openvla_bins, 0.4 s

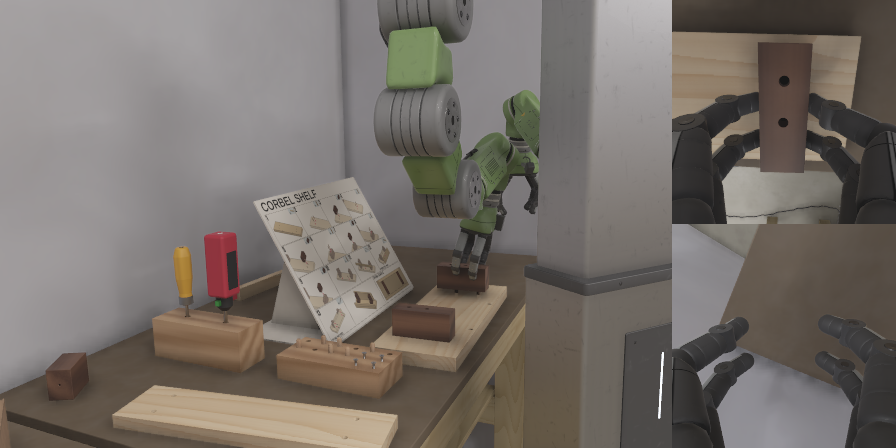R 462 -42 1625, 2 95 31, -100 5 -7, 58, tips 18 -37 147, 18 37 147, -18 37 147, -18 -37 146. L 282 100 1355, -17 95 25, 43 -16 89, 30, tips 19 22 142, 18 -24 143, -18 -24 143, -18 23 143. Base. Camera 420, -4 -98 -17

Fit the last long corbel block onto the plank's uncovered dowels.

128 128 128 128 128 128 116 128 128 128 128 128 128 128 128 128 128 128 128 129 139 130 128 128 128 31 128 128 129 128 128 127 129 128 127 128 128 127 128 128 128
